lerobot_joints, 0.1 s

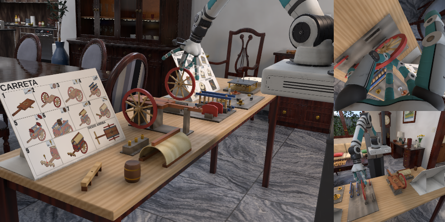R joints 28 38 92 20 31 47, 669 -278 1019, 38 -1 -92, -2 -100 0, 6, tips 0 -11 146, 102 -33 138, 6 9 146, -6 9 146, -102 -33 139. Torso joints 764. Base. Camera -82 1272 1276, 46 -85 -27, -88 -48 3
{"j1.pos": 28.4, "j2.pos": 38.1, "j3.pos": 92.4, "j4.pos": 20.1, "j5.pos": 30.8, "j6.pos": 47.0, "grip.pos": 4, "thumb_x.pos": 0.0, "thumb_y.pos": -10.7, "thumb_z.pos": 145.9, "index_x.pos": 101.6, "index_y.pos": -33.0, "index_z.pos": 137.8, "middle_x.pos": 5.9, "middle_y.pos": 9.3, "middle_z.pos": 146.5, "ring_x.pos": -6.3, "ring_y.pos": 9.3, "ring_z.pos": 146.3, "little_x.pos": -101.6, "little_y.pos": -33.0, "little_z.pos": 138.8, "t1.pos": 764.2, "forward.pos": 0.0, "left.pos": 0.0, "turn_left.pos": 0.0}

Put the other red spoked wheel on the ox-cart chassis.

{"j1.pos": 26.4, "j2.pos": 35.1, "j3.pos": 94.6, "j4.pos": 18.5, "j5.pos": 31.3, "j6.pos": 50.2, "grip.pos": 2, "thumb_x.pos": 0.0, "thumb_y.pos": 10.7, "thumb_z.pos": 130.8, "index_x.pos": 95.3, "index_y.pos": -31.0, "index_z.pos": 141.7, "middle_x.pos": -5.1, "middle_y.pos": -8.7, "middle_z.pos": 133.5, "ring_x.pos": 4.7, "ring_y.pos": -6.2, "ring_z.pos": 134.1, "little_x.pos": -100.9, "little_y.pos": -32.7, "little_z.pos": 139.5, "t1.pos": 764.2, "forward.pos": -0.1, "left.pos": -0.1, "turn_left.pos": 0.0}
